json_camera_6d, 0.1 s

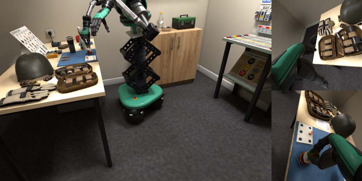R -439 -440 1459, 5 86 51, -15 51 -85, 17, tips 15 30 124, 24 59 126, 6 64 125, -10 43 56, -22 42 51. L -219 -366 989, 5 87 50, 69 -39 61, 96, tips 15 12 123, 21 -106 124, 4 -106 125, -12 -107 122, -28 -104 102. Base. Camera 1207, -5 -86 -51
{"right": {"position": [-0.439, -0.440, 1.459], "rotation": [0.988, 0.036, -0.153, -0.150, 0.509, -0.848], "gripper": 0.017, "thumb": [0.015, 0.030, 0.124], "index": [0.024, 0.059, 0.126], "middle": [0.006, 0.064, 0.125], "ring": [-0.010, 0.043, 0.056], "little": [-0.022, 0.042, 0.051]}, "left": {"position": [-0.219, -0.366, 0.989], "rotation": [-0.726, -0.311, 0.613, 0.686, -0.393, 0.612], "gripper": 0.096, "thumb": [0.015, 0.012, 0.123], "index": [0.021, -0.106, 0.124], "middle": [0.004, -0.106, 0.125], "ring": [-0.012, -0.107, 0.122], "little": [-0.028, -0.104, 0.102]}, "base": [0.000, 0.000, 0.000]}

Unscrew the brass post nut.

{"right": {"position": [-0.442, -0.442, 1.460], "rotation": [0.989, -0.114, 0.096, 0.141, 0.494, -0.858], "gripper": 0.002, "thumb": [0.016, 0.042, 0.120], "index": [0.023, 0.052, 0.124], "middle": [0.006, 0.057, 0.122], "ring": [-0.010, 0.043, 0.056], "little": [-0.022, 0.042, 0.051]}, "left": {"position": [-0.220, -0.367, 0.989], "rotation": [-0.726, -0.311, 0.613, 0.686, -0.393, 0.612], "gripper": 0.096, "thumb": [0.015, 0.012, 0.123], "index": [0.021, -0.106, 0.124], "middle": [0.004, -0.106, 0.125], "ring": [-0.012, -0.107, 0.122], "little": [-0.028, -0.104, 0.102]}, "base": [0.000, 0.000, 0.000]}
